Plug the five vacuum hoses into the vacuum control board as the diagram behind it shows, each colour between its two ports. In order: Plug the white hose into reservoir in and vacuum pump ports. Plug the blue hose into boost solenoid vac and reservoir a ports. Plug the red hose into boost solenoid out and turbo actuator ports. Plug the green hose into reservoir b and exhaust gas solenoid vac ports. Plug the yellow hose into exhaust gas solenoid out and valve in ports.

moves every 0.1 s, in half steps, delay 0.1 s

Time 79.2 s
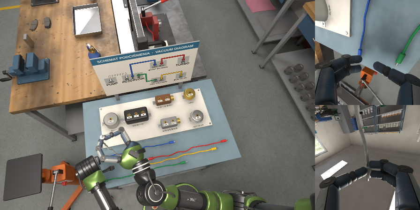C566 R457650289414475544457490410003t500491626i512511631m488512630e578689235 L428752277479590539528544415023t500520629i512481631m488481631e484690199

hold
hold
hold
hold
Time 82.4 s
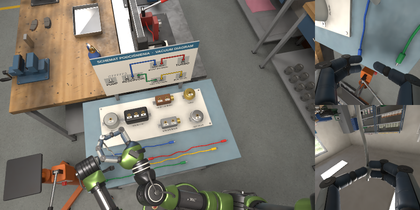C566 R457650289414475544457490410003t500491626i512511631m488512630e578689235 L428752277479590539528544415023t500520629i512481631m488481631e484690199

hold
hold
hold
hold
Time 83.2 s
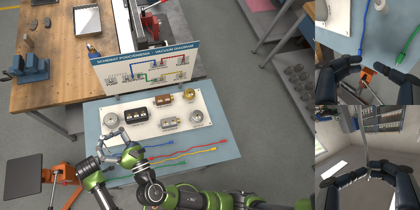C566 R457650289414475544457490410003t500491626i512511631m488512630e578689235 L428752277479590539528544415023t500520629i512481631m488481631e484690199

hold
hold
hold
hold
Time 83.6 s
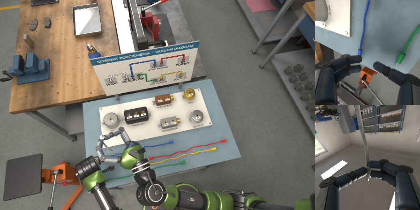C566 R457650289414475544457490410003t500491626i512511631m488512630e578689235 L428752277479590539528544415023t500520629i512481631m488481631e484690199

hold
hold
hold
hold
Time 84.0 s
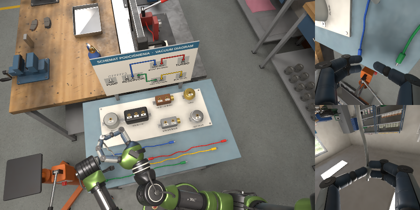C566 R457650289414475544457490410003t500491626i512511631m488512630e578689235 L428752277479590539528544415023t500520629i512481631m488481631e484690199

hold
hold
hold
hold
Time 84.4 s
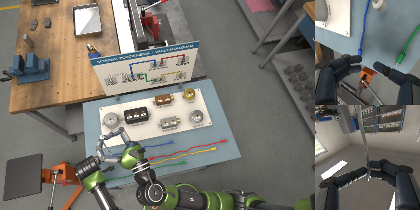C566 R457650289414475544457490410003t500491626i512511631m488512630e578689235 L428752277479590539528544415023t500520629i512481631m488481631e484690199

hold
hold
hold
hold
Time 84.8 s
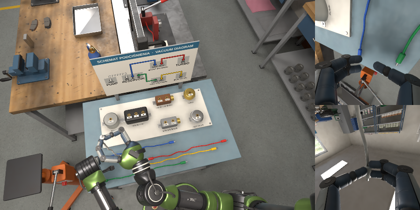C566 R457650289414475544457490410003t500491626i512511631m488512630e578689235 L428752277479590539528544415023t500520629i512481631m488481631e484690199

R518524501502500501500
R536546505
R575554518496512502500
R610546529490524506500
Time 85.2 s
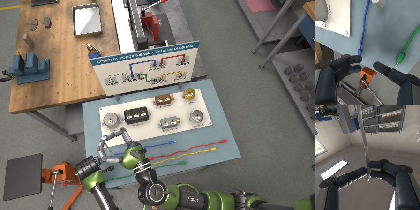C566 R459653289414475544457491410003t500491626i512511631m488512630e581690234 L428752277479590539528544415023t500520629i512481631m488481631e484690199

R635538539483534509500
R645538540478540510500
R644548542476542514500t500515490i500484490m500484491
R641558540472544516500t500517487i500483488m500483489
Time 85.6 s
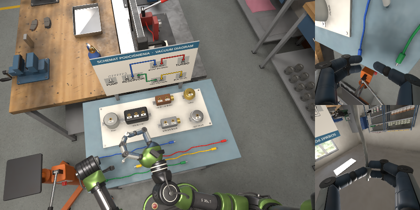C566 R478660295422476558445482419003t500491626i512511631m488512630e594690232 L428752277479590539528544415023t500520629i512481631m488481631e484690199

R636572540471546518500t500519486i500481487m500481488
R632580540468546516500 L503500499
R627590537465544517500 L511502502
R623596535463544516500 L520504505497500501500
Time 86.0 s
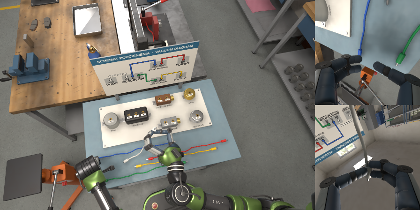C566 R500671302441480578430465438003t500491626i512511631m488512630e604689230 L428752277478590539528544415023t500520629i512481631m488481631e484690199

R620600532462544517500 L534506508496500500500
R615602532458544520500 L544508512492500498500
R613604533453542521500 L555512516492500498500
R609608531450540522500 L563516518490500497500
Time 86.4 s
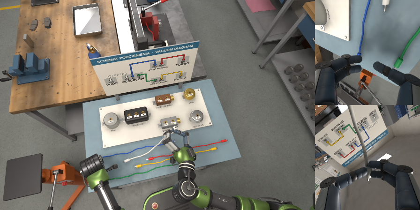C566 R520687309462493592422448465003t500492626i512510631m488512630e610687227 L433753278478590537528542414023t500520629i512481631m488481631e484690199

R603614530446540522500 L570518520490500497500
R598618527444538525500 L573518522489500496500
R590622524441536526500t500517488i500483488m500482489 L571518521489500496500
R582624522438532527500t500518486i500481487m500481488 L567516520490500497500
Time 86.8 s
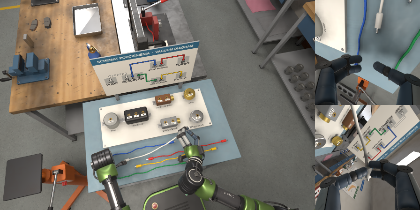C566 R537706314483517597426433499003t500492626i512510631m488512630e611687222 L443756282480593532529537411023t500520629i512481631m488481631e483690200

R572622519437528526500 L559514518493500496500
R562618517435524525500 L552512514493500496500
R552612514435520525500 L541508510
R544606512434518526500 L530506508497502498500
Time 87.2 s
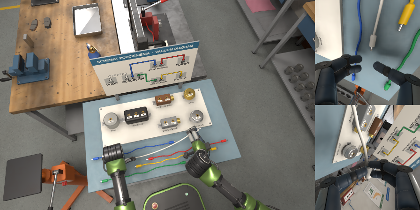C566 R550727318494548588439429534003t500491626i512510631m488512630e607687217 L453759285481595527529531410023t500520629i512481631m488481631e482690203

R534598508437514526500
R527584506443510522500 L509502501498500499500
R516558505459506515500
R509530501
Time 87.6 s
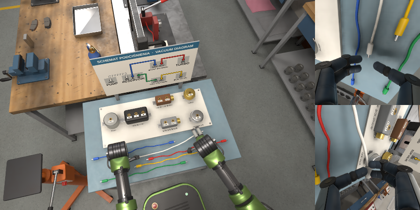C566 R556744319492574567452438563003t500491626i512510631m488512630e597689219 L457760286482595525529530409023t500520629i512481631m488481631e482690205

Rt500516489i500483489m500483490 L501498498
Rt500513492i500486491m500486492
hold
hold
